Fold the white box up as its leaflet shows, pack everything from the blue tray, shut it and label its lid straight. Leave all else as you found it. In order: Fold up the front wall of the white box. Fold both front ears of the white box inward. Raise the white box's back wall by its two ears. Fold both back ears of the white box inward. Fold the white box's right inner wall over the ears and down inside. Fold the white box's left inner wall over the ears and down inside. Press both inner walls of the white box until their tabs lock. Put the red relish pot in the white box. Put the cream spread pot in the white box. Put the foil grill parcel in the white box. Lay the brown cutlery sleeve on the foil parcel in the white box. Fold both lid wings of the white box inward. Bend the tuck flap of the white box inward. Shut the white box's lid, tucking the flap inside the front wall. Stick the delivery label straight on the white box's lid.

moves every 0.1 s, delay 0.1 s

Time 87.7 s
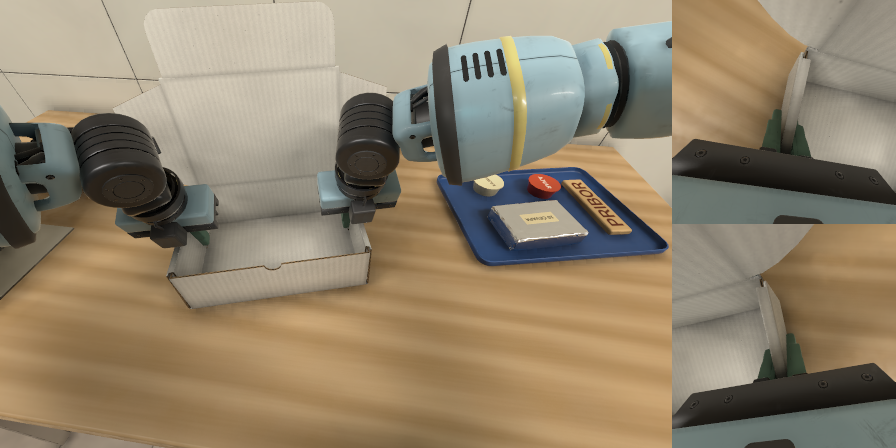C545 R506596345495594533599500515009e578519304 L443596335496594535599499515008e389525267 E490545

hold
R503502502500500501508
R503505502
R503508501
R503509501
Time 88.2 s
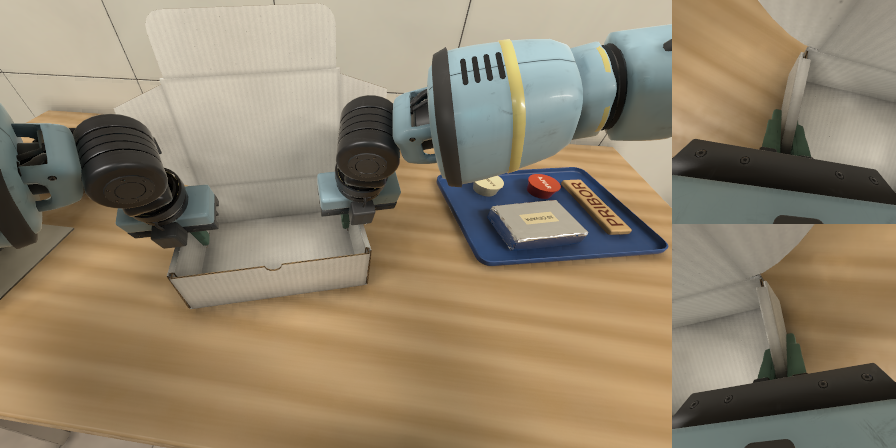C545 R506596345494594534599501515009e578519304 L442596335494593535599500515008e389525267 E490545

R503511501
R503515501
R504517501499500500508
R504518501
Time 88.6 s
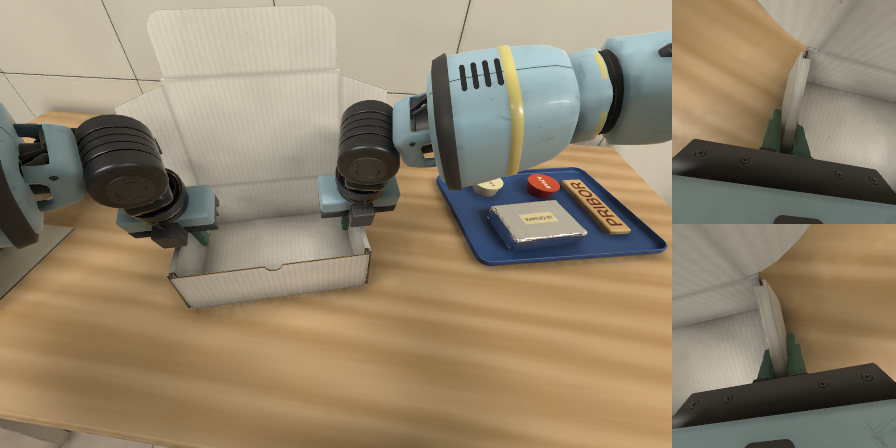C545 R506597346494594534599501515009e578521304 L442596336494593535599500515008e389525268 E490545

R504519501
R503519501
hold
R503519502
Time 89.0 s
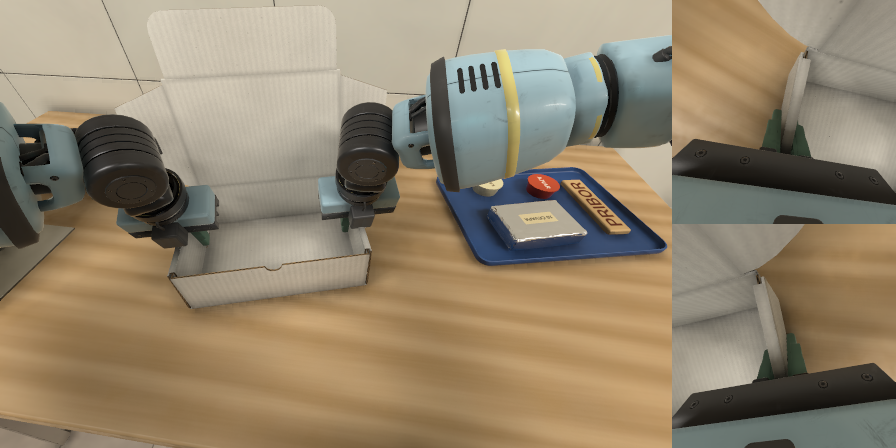C545 R506598346494594532599501515010e578522305 L442596336494593535599500515008e389525268 E490545

hold
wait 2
R503515502502500500527
R502512502
R502507502
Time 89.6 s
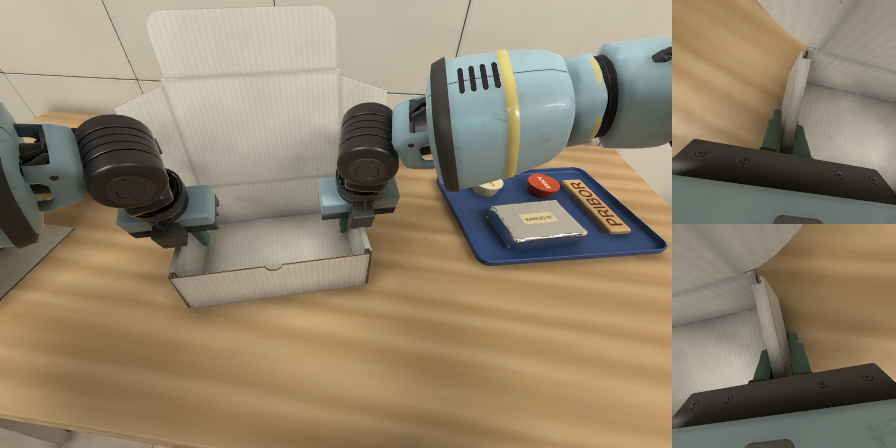C545 R506599345494594532599501515024e578522305 L442596336494593535599500515008e389525268 E490545

R502501502e500496499
R502494502
R501489502
R499491501
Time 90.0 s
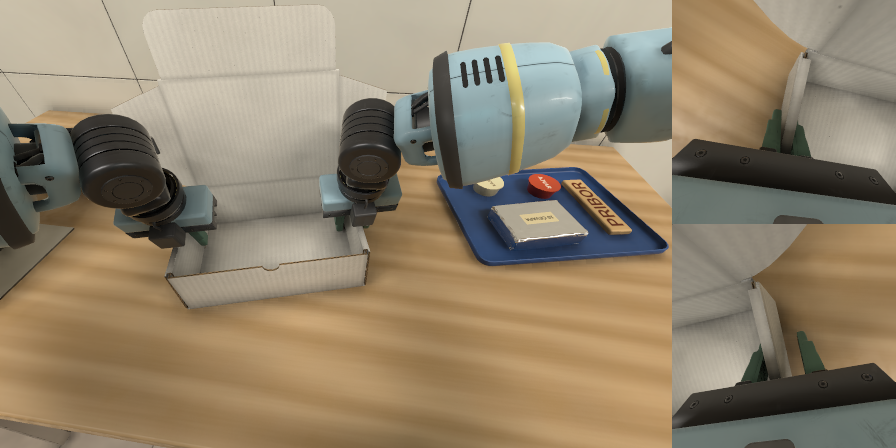C545 R507597345495594533599501514036e578520304 L442596335495593535599500515008e389525267 E490545

hold
R500500500
hold
R500496500500500500540 L499504499498499499527
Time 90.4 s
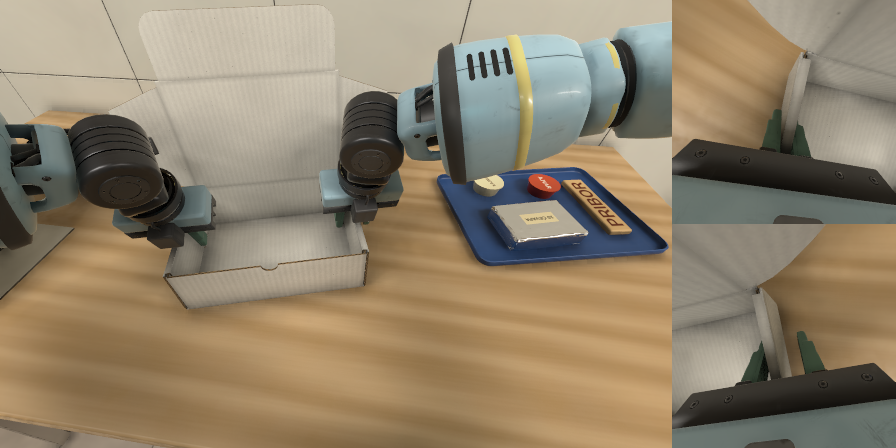C545 R507595345494594534599501515036e579519303 L442596335495593535599499515008e388525267 E490545

R499475500500500500540
R499454499499501500532e504479492
R507449495497501499500e508475489 L500500500
R518457490495501499500e517480488 L500496500
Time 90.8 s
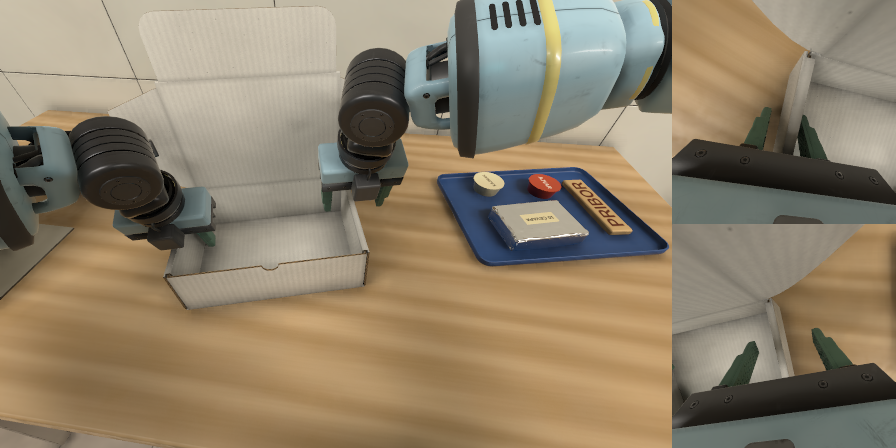C545 R507582345494594533599501514078e580514302 L441597335496594534599499515035e388525266 E490545

R535470484492502499500 L499483501500501500500
R549482481489503499500e543505488 L498468501
R559492485489504499500 L497459497
R563498494490504499500 L494455493
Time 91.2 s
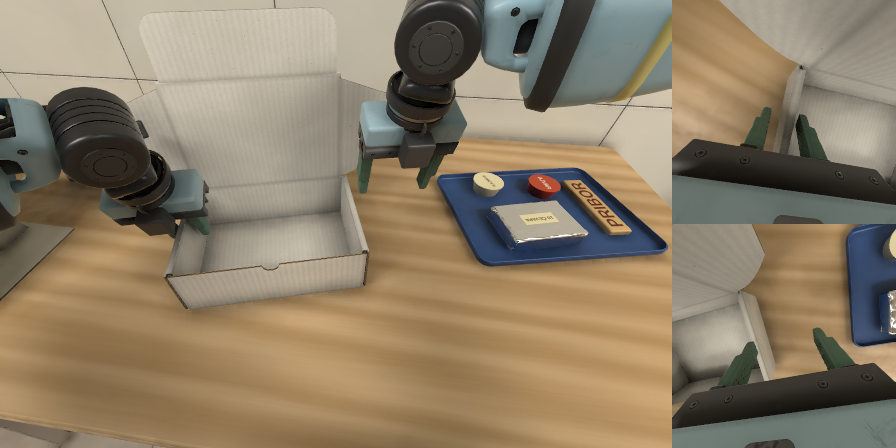C545 R523570338496598521599501511078e593510296 L441588335496594534599499515035e388523265 E490545

R563503507493504499500 L486461483e487482480
R562508518496504499500 L476471471e477487470
R562511525499504499500 L466484459e466497459
R562511529500503499500 L459492450e459513451
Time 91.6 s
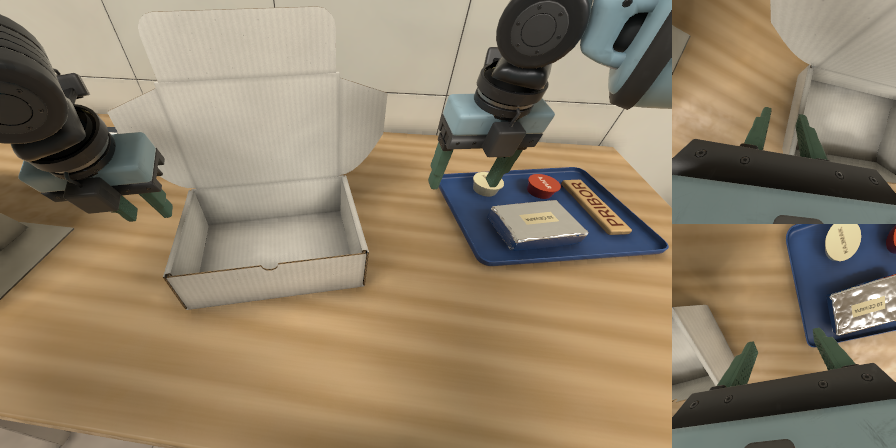C545 R550572342498599513600501505078e610516289 L433572326496594534599499515035e381515256 E490545

R562512530500503499500 L456496446e460520445
R562512529500504499500 L455498446e463529441
R563511530500504499500 L455497446500499501500e469530437
R562511530500504499500 L455497445e476531434
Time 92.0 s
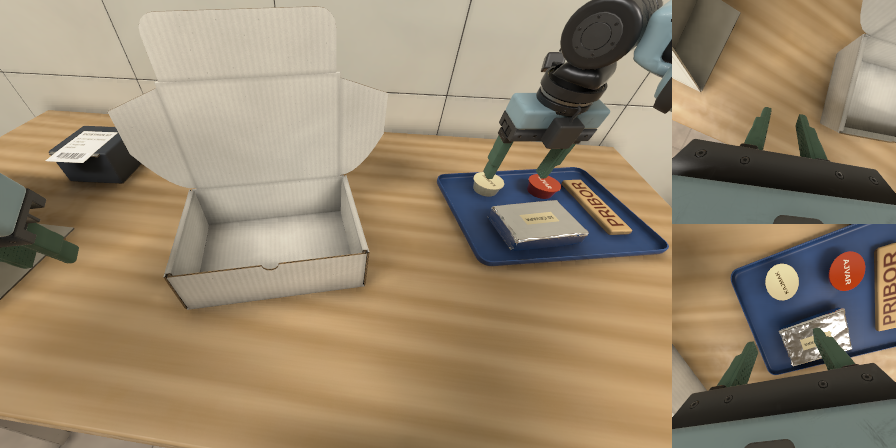C545 R577577355499599513600501500078e619522284 L415570303496594534599498515035e364523233 E490545

R561511529500504500500 L456497445
R557510527501503500500 L455497445
R536506517501502499500 L455497445
R512502507 L455497445499499500500
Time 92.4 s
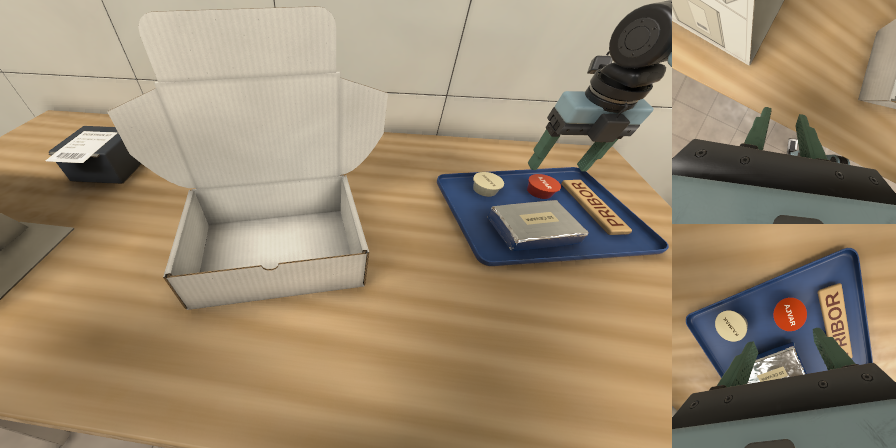C545 R602581367499599513600501495078e620527284 L396568279496594535599499515035e357537203 E490545

L455498445e514526432
R499500500 L458497449e519519440
L473498468
L490499488
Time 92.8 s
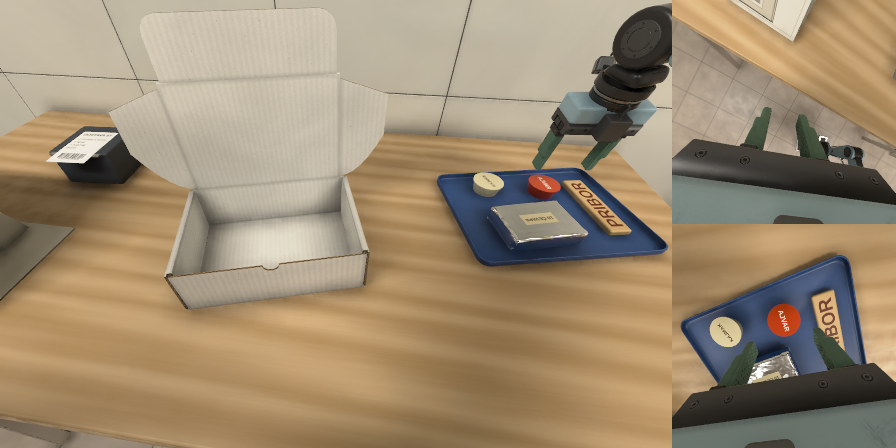C545 R603581367500599514600500495078e620528285 L378567258496594534599498516035e362548174 E490545

hold
hold
hold
hold
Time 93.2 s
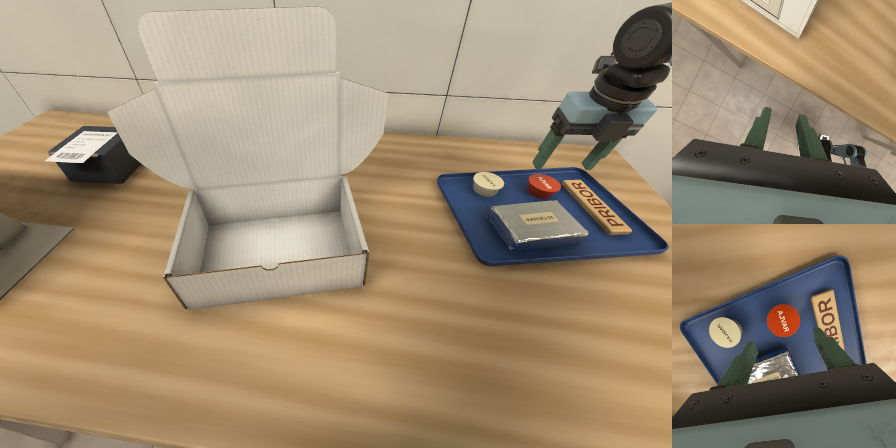C545 R603581367500599514600500495078e620528285 L377567256496594534599499516035e363549171 E490545

R501516506e496504504
R502532511e492509509
R503535510
R502529506
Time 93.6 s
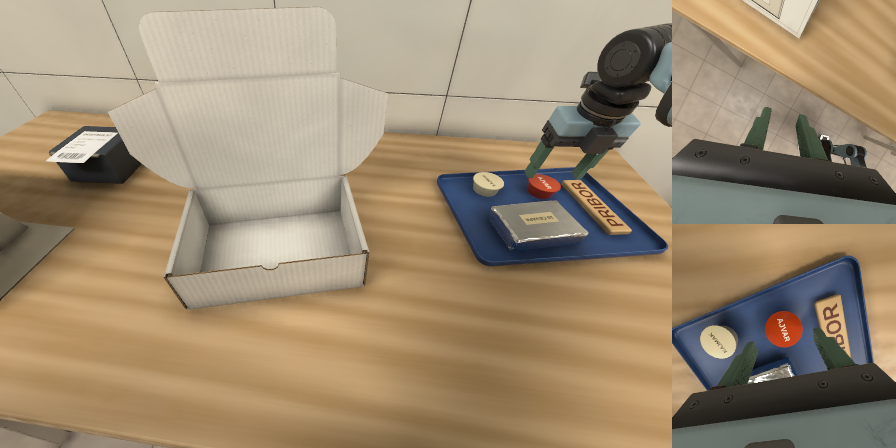C545 R603590370500599513600500495078e618530287 L377567257496594534599499516035e363549171 E490545

R501522503
R500516501
R500508500
hold
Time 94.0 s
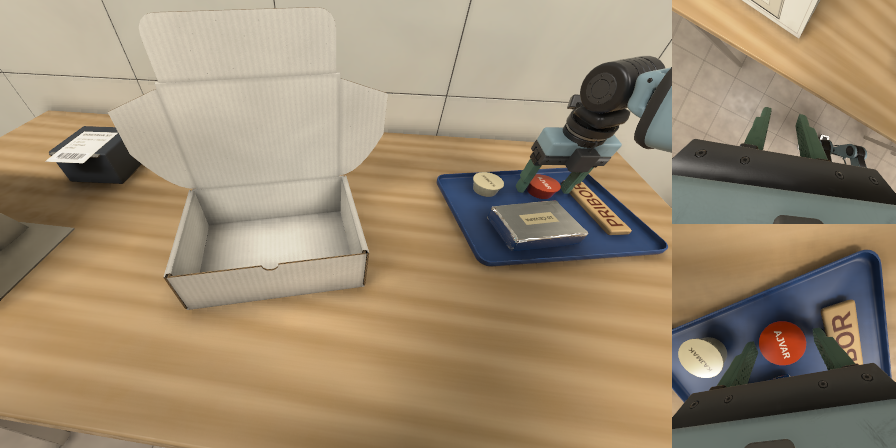C545 R604599371500599513600500495078e617534289 L377567257496594534599499516035e363549171 E490545

R500500500
hold
R500500500500500500473
R499500501
R497500503500499500500
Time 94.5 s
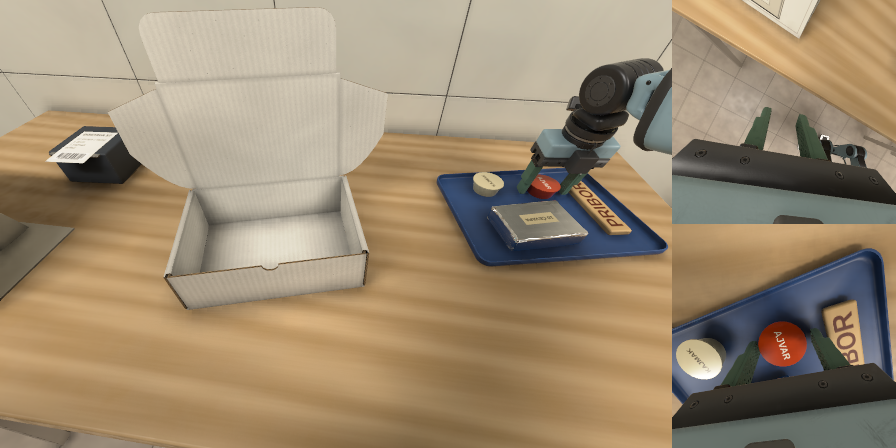C545 R604599371500599514600500495064e617534289 L377567257496594534599499516035e363549171 E490545

hold
hold
R501500500500500500494
R501497500
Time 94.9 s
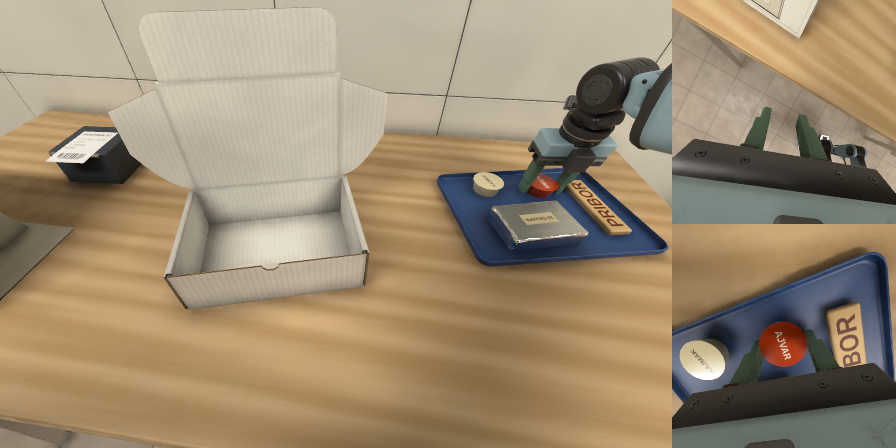C545 R603599372500599514600500496056e616534290 L377567257496594534599499516035e363549171 E490545

R500486500
R499473499
R495465497e500483497
R488464493
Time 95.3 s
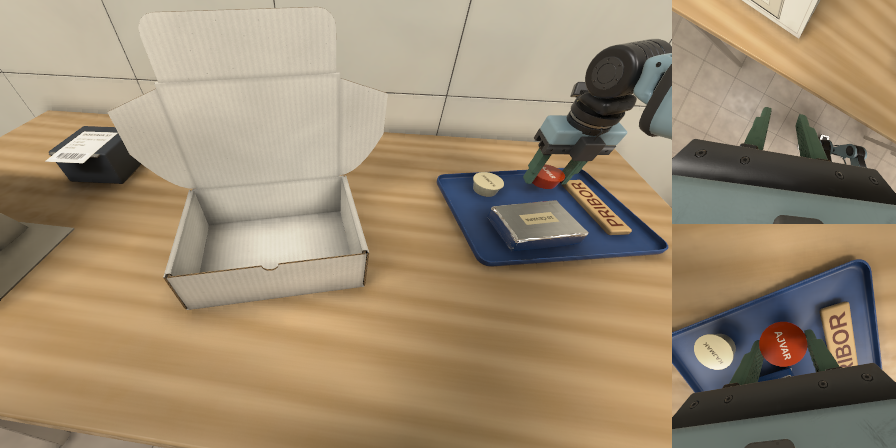C545 R603591372500599514600500496056e616532289 L377567257496594534599499516035e363549171 E490545

R475468487500499500500
R463476480500498500500
R452483474500497500500e504488493
R445488471500497500500e500487496
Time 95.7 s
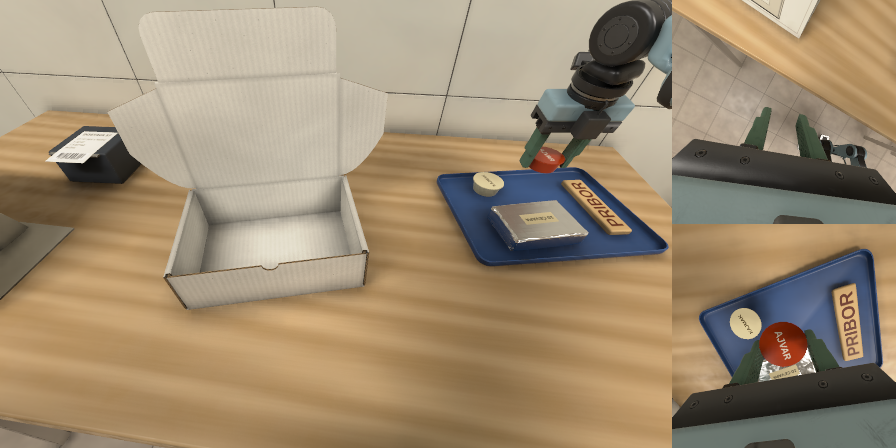C545 R590579365500599515600500498056e618526286 L377567257496594534599499516035e363549171 E490545

R442490469499497500500e495489501
R441490469499497501500e492489503
R441490469499497501500e488489506
R441490469500497501500e484487508
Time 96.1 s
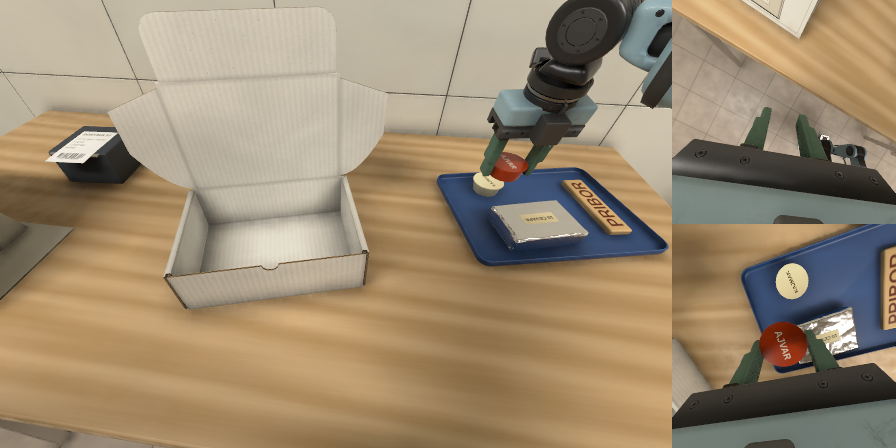C545 R566574352500599514600500502056e617521286 L377567257496594534599499516035e363549171 E490545

R440490469500497501500e479485510
R441490470499497500500
R440492475499497500500
R439494483500497501500e461488517
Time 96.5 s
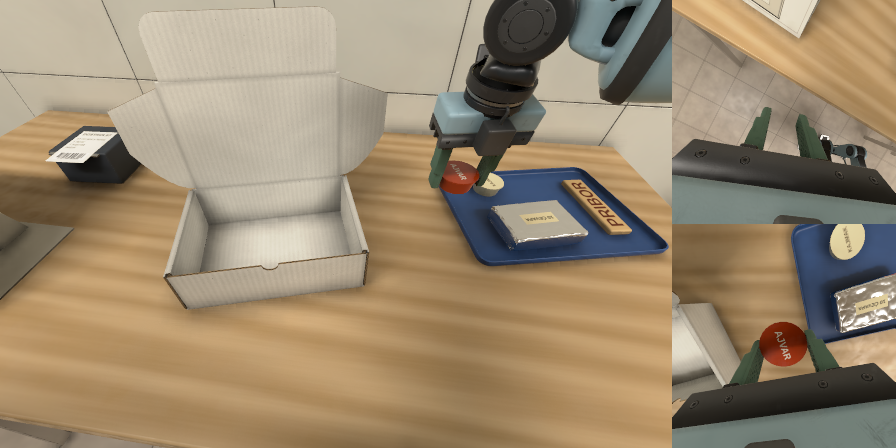C545 R541570339500599514600500506056e608515290 L377567257496594534599499516035e363549171 E490545

R438498493500497501500e453489518
R436499503500497500500e446494519
R436502509500497500500e441500518
R435503512500497501500e438503514
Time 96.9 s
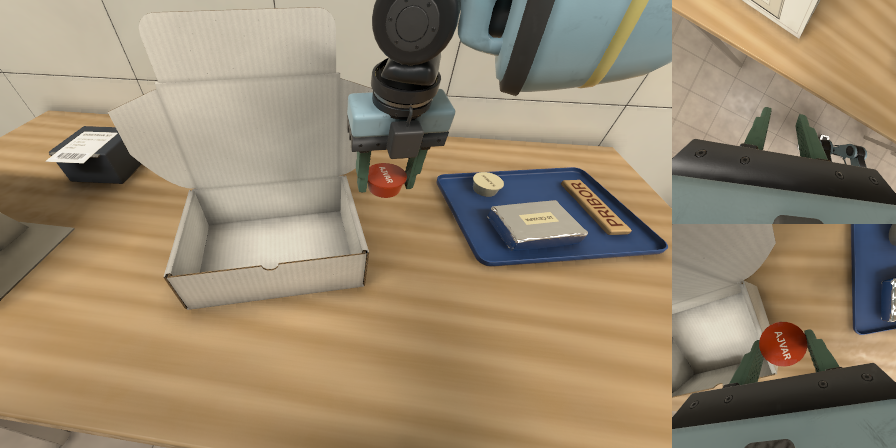C545 R514569337499599513599500511056e588511298 L377567257496594534599499516035e363549171 E490545

R435503513501497501500e437507510
R440502512501497500500e439508505 L500500500
R462501507501498500500e461505501
R487500503
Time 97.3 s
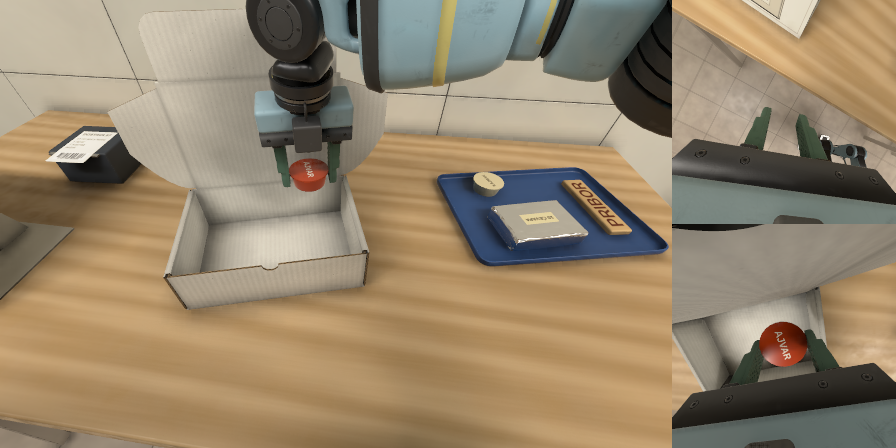C545 R488570342499599513599500515056e561513303 L377567257496594534599499516035e363549171 E490545

hold
R502500501
hold
hold
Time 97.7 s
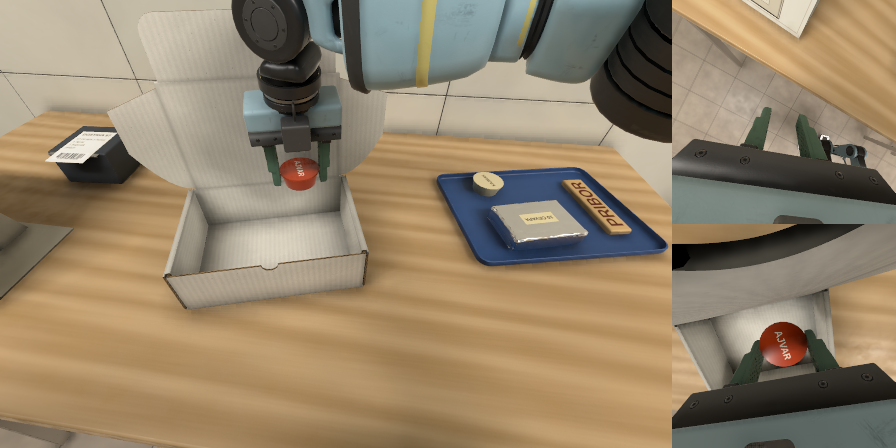C545 R486570343498599514599500515056e557513303 L377567257496594534599499516035e363549171 E490545

hold
R500500501
hold
hold
hold
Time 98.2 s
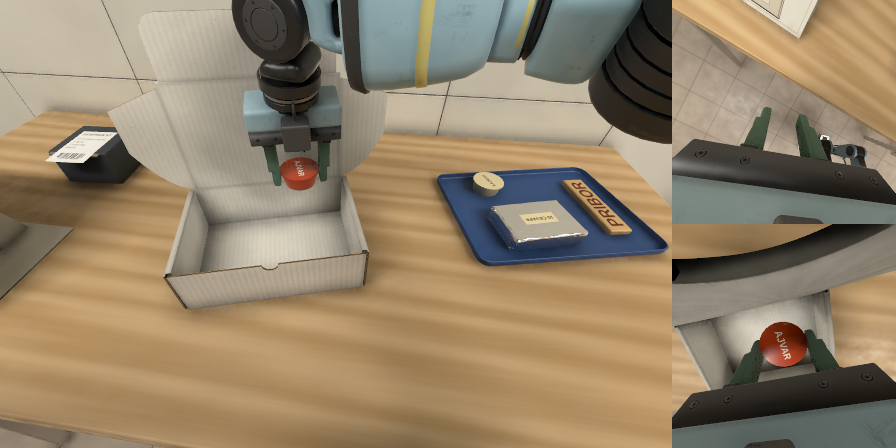C545 R486570343498599514599500515056e557513303 L377567257496594534599499516035e363549171 E490545

R502515500
R503530501
R502540502
R501541501e501517505
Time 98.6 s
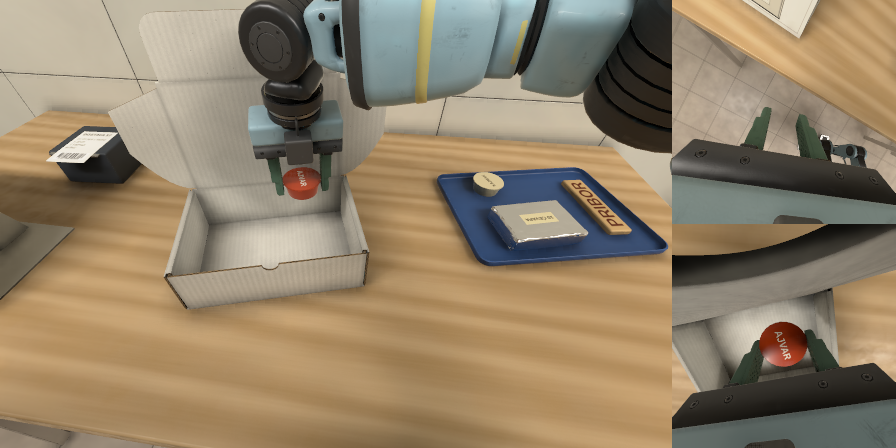C545 R487577343498599514599500515056e558517304 L377567257496594534599499516035e363549171 E490545

R501540500e500515504
R500536500
R500530500
R500523500
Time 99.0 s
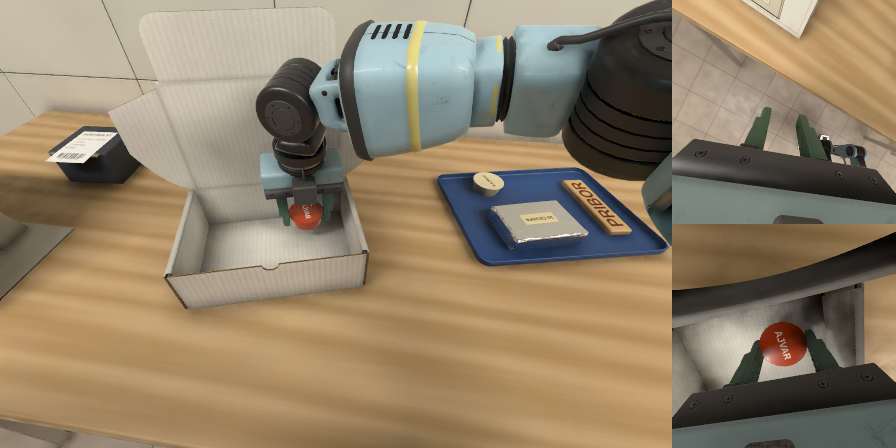C545 R487594343498599514599500515056e558524306 L377567257496594534599499516035e363549171 E490545

R500511500
hold
hold
R500503500499500500516
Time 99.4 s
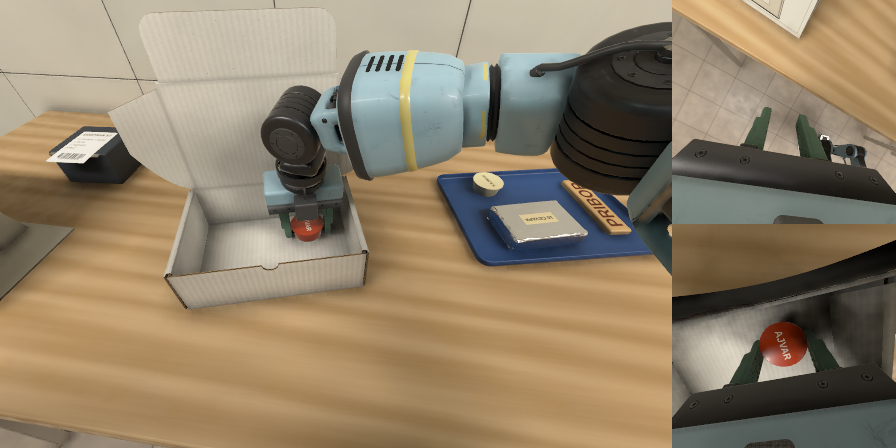C545 R487599343498599514599500515056e557527307 L377567257496594534599499516035e363549171 E490545

hold
hold
hold
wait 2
R500496500
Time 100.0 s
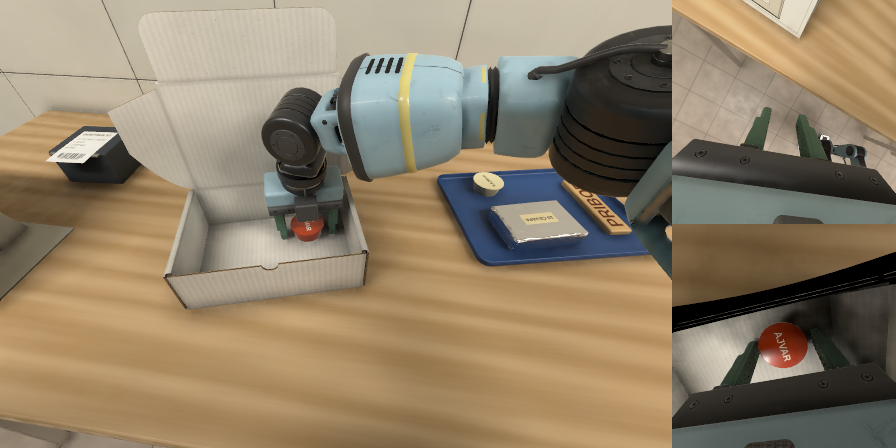C545 R487600343498599513599500515072e557528307 L377567257496594534599499516035e363549171 E490545

R500482500
R500466500e502481496
R501455499e503475494
R504450499e507475493
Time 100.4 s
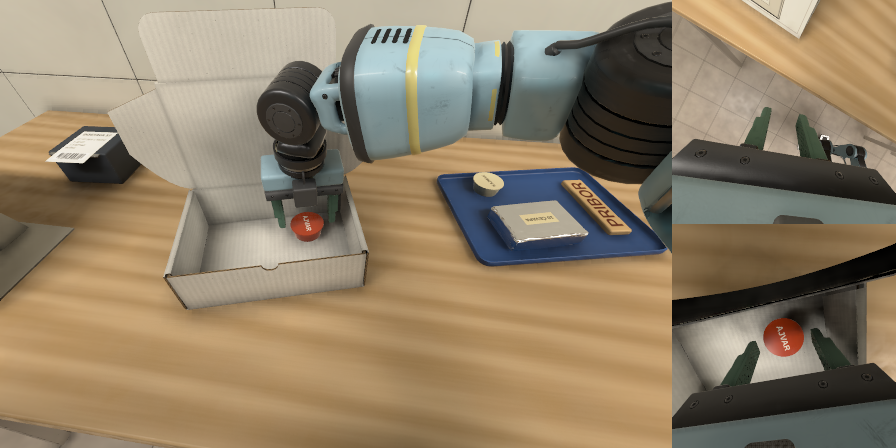C545 R487590343498599514599500515072e558524306 L377567257496594534599499516035e363550171 E490545

R515455497e516478494
R528464495e529481494
R544477492500501500500e544484493
R556488489e554489491
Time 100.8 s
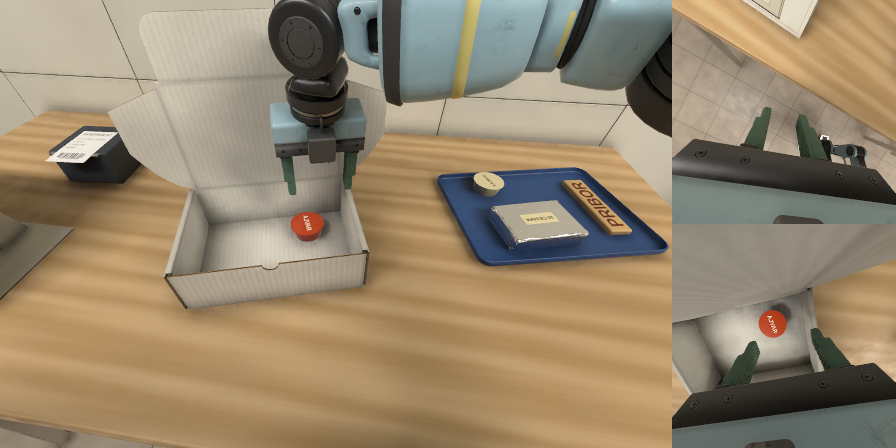C545 R496572342498599514599500515072e565514303 L377567257496594534599499516035e363549171 E490545

R562493488500501500500e560494487
R564495489e560500484
R562498496499502500500e555504482
R560501505e546508483
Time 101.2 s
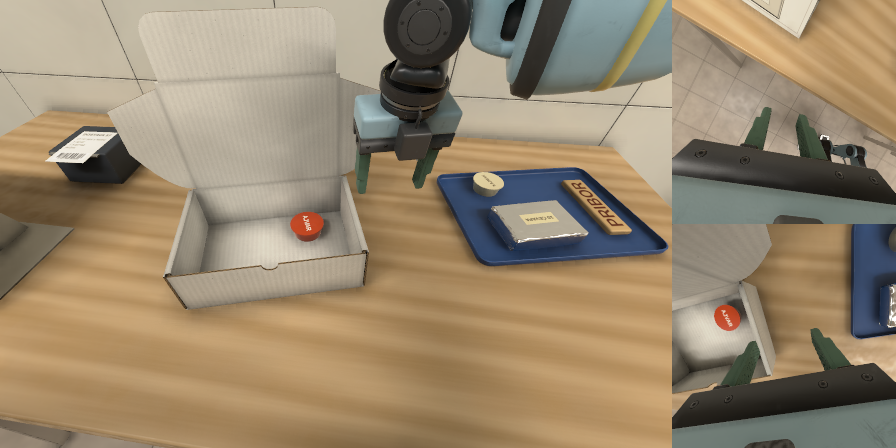C545 R522569337497599515599501513072e590511297 L377567257496594534599499516035e363549171 E490545

R555506519499501499500e535512487
R552509531500501499500e524514492
R550512539500502499500e515513496
R548513542e509512499
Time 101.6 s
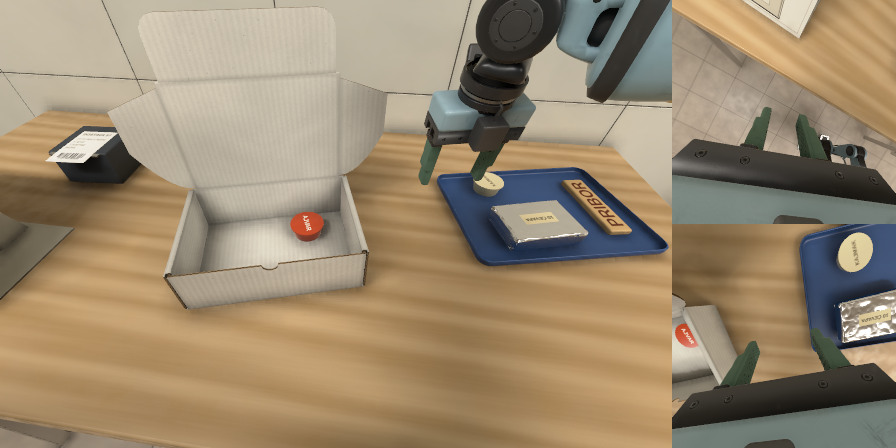C545 R546572346498599514599501511072e606516291 L377567257496594534599499516035e363549171 E490545

R548513543500501499500
R548512544500501500500
R548512544500502500500
R544512540
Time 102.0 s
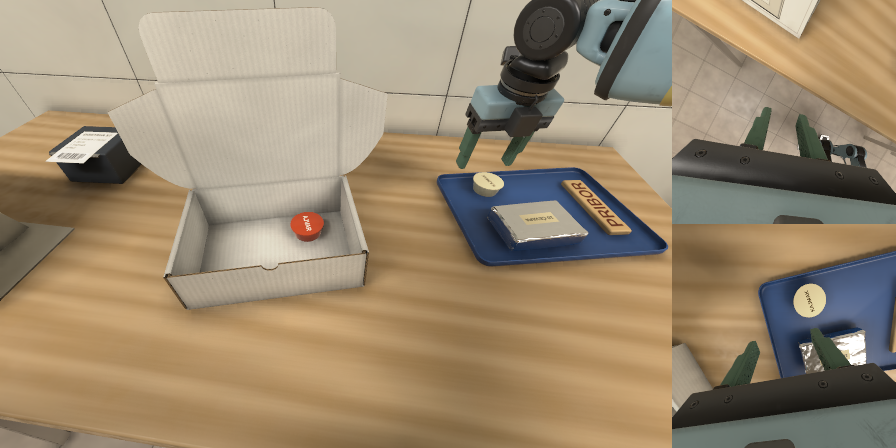C545 R566577365498599513600501510072e609522292 L377567257496594534599499516035e363549171 E490545

R527508525
hold
Re498495500
R499499500
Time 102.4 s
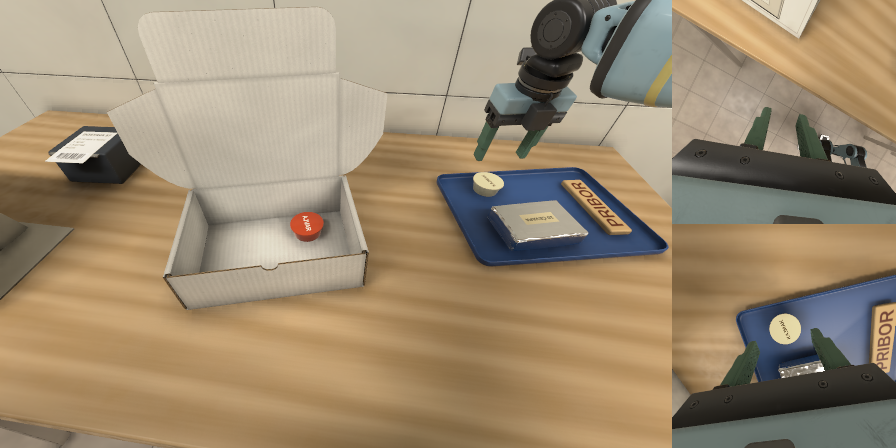C545 R576580373498599513600501509072e606526295 L377567257496594534599499516035e363549171 E490545

hold
R500502501500500500506
R500509501
R500517501
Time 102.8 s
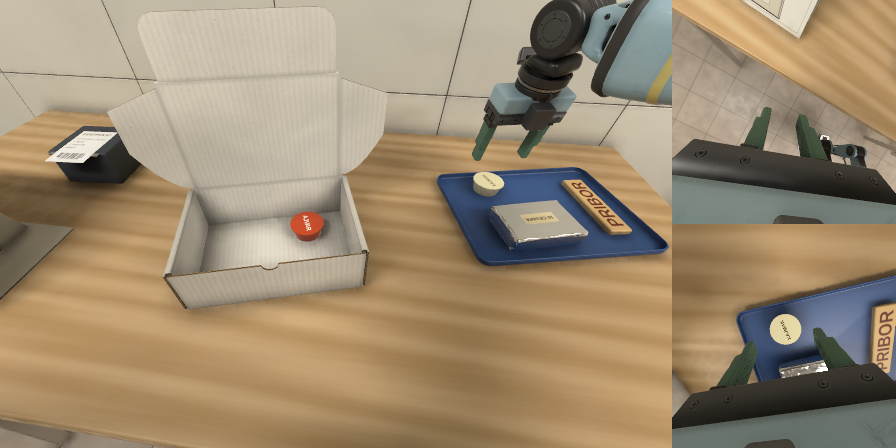C545 R576580374498599514600500509078e606525295 L377567257496594534599499516035e363549171 E490545

R500522501
R500522502
R500523501
R500523500
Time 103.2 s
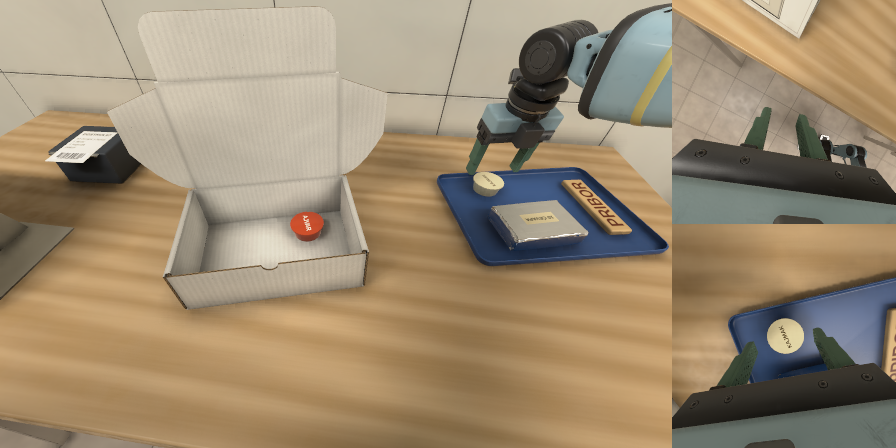C545 R576589374498599514600500509078e606529296 L377567257496594534599499516035e363549171 E490545

R500521500
R500516500
R500509500
hold
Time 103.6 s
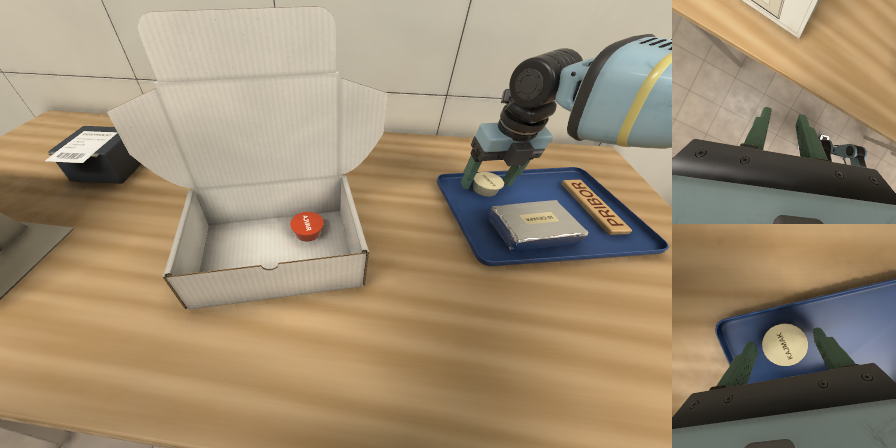C545 R576597374498599514600500509078e606533296 L377567257496594534599499516035e363549171 E490545

hold
hold
R499500500500500500473
hold
hold
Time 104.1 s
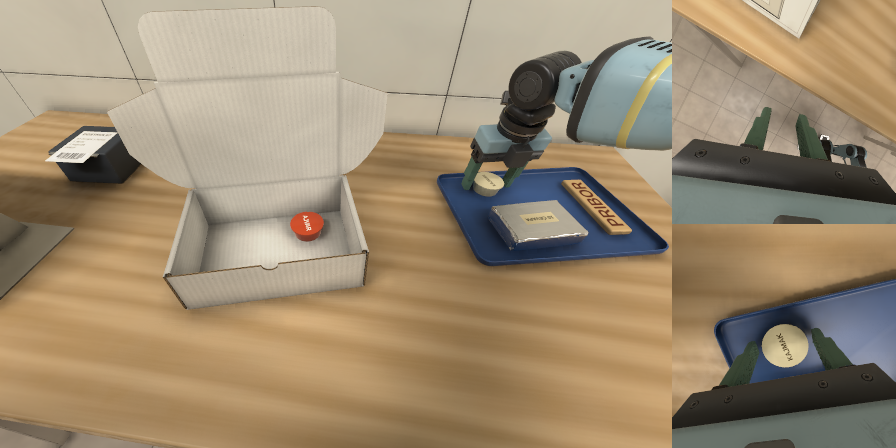C545 R576598374498599514600500508067e606533296 L377567257496594534599499516035e363549171 E490545

hold
hold
hold
R500500500500500500494
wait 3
R500492500
R500478500e499487498
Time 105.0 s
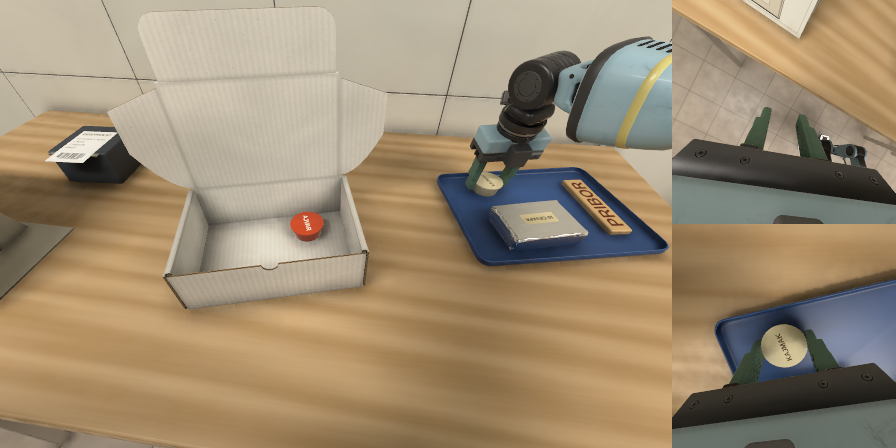C545 R576597374499599514600500509056e606533296 L377567257496594534599499516035e363549171 E490545

R497466497
R491462491
R481466482
R469473472
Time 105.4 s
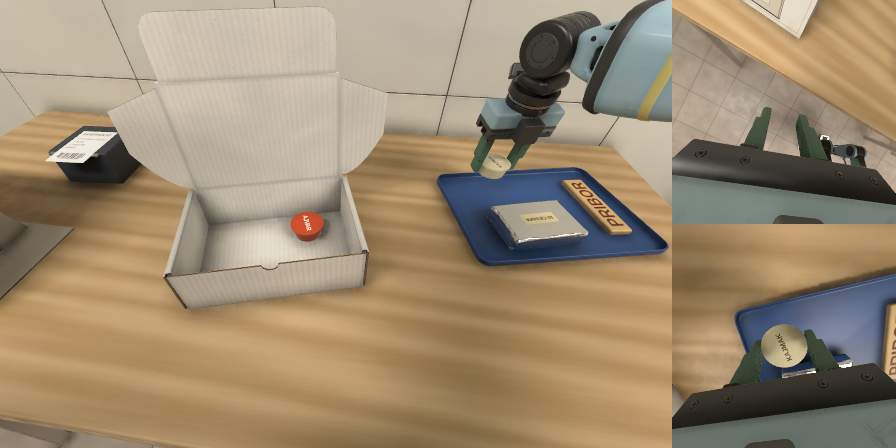C545 R573584372498599514600500509056e606527295 L377567257496594534599499516035e363549171 E490545

R460479464500499500500e505483492
R455483458500498500500e503483493
R452486456e498485496
R451487455499499501500e493485499
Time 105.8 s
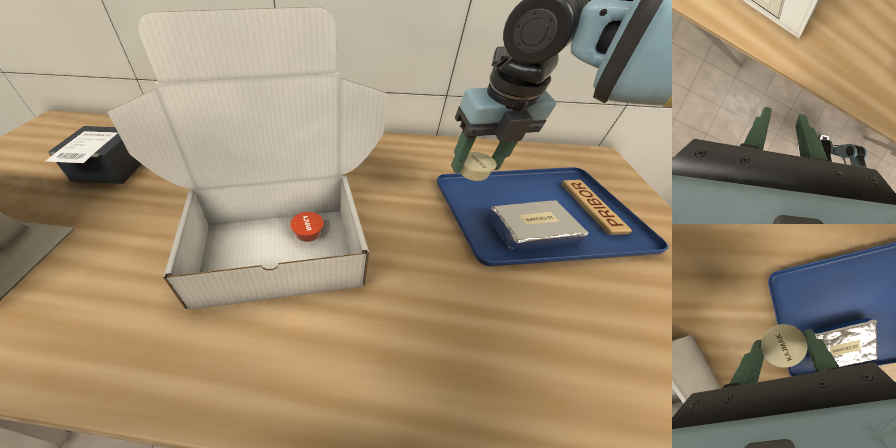C545 R556575356499599515599500510056e609520292 L377567257496594534599499516035e363549171 E490545

R450487457499499501500
R448488460500498500500
R444492465
R440496473499499501500e461486513
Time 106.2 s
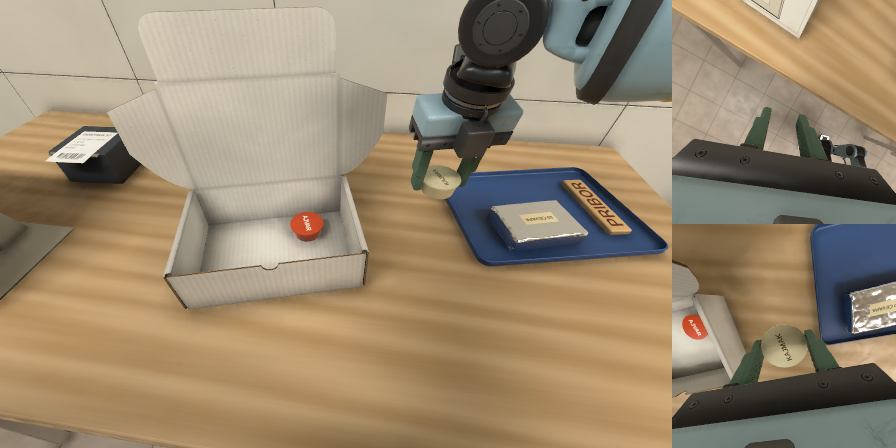C545 R534570338499599515599499512056e604514292 L377567257496594534599499516035e363549171 E490545

R437499481499498501500e453487514
R435501486e447493515
R433503488e443497513
R433504488500499501500e440498509
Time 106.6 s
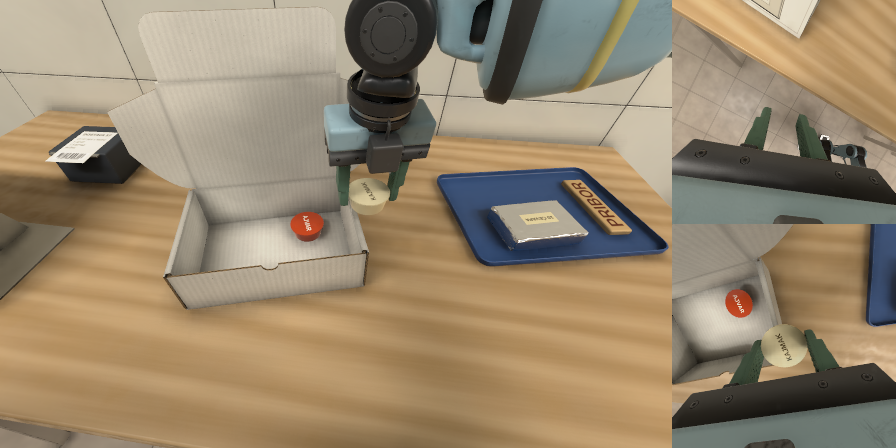C545 R507569330498599513599500514056e584509299 L377567257496594534599499516035e363549171 E490545

R448502490
R475500495501499500500
hold
R502500501
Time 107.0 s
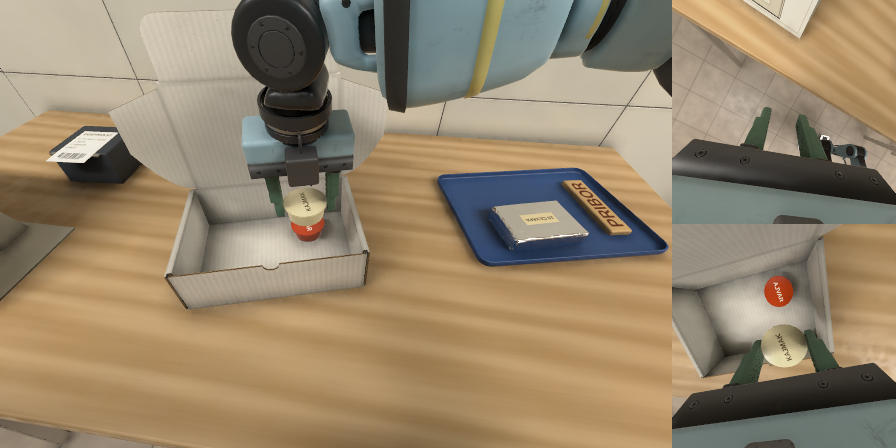C545 R490570327498599514599500515056e565509301 L377567257496594534599499516035e363549171 E490545

hold
hold
R501514500
R502529499
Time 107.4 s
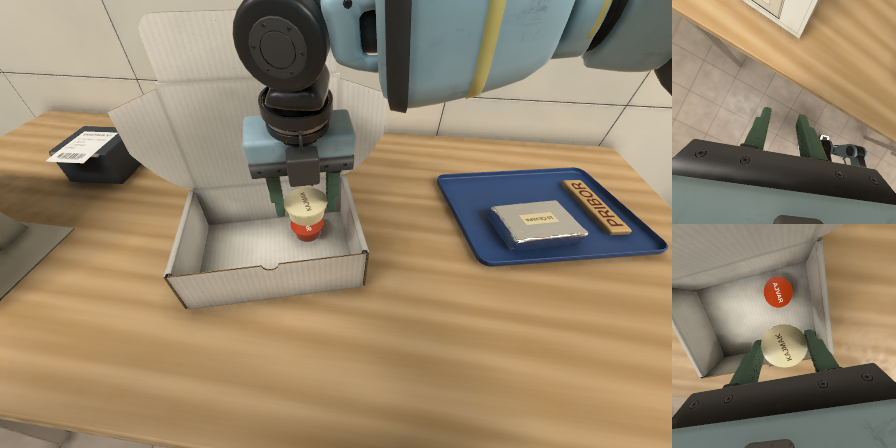C545 R490571327498599514599500515056e565509301 L377567257496594534599499516035e363549171 E490545

R501539499
R500539500e500517506
R500539500e498515505
R500535500e497516505
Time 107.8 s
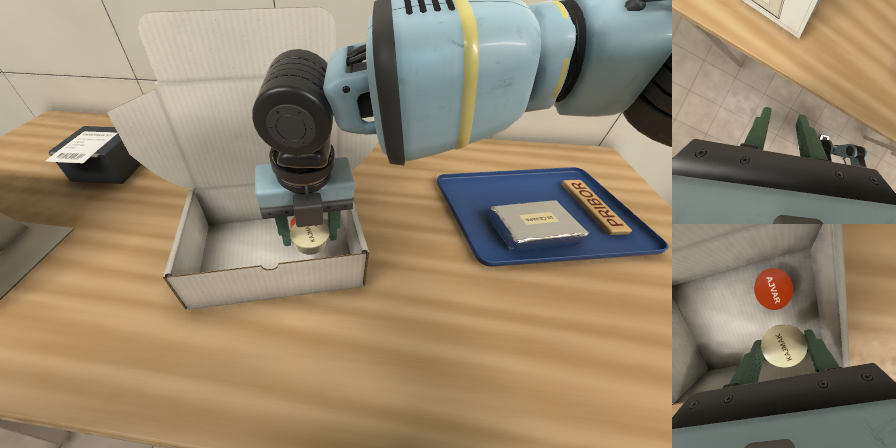C545 R490587327498599514599500515056e565516304 L377567257496594534599499516035e363549171 E490545

R500529500e498514504
R500521500e499511503
R500511500e500504501
hold
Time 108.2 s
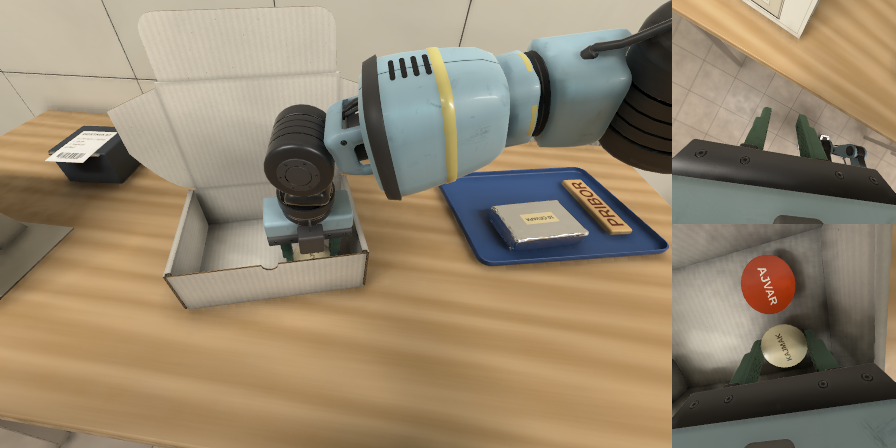C545 R490598327498599514599500515056e564522305 L377567257496594534599499516035e363549171 E490545

hold
hold
R500503500500500500516
hold
hold
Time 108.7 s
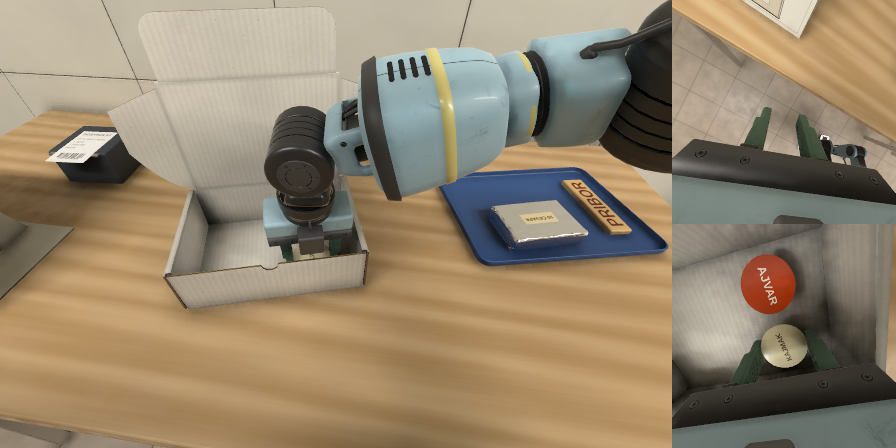C545 R490598327498599514599500515065e564521305 L377567257496594534599499516035e363549171 E490545

hold
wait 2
R500490500
R500472500
R502457500
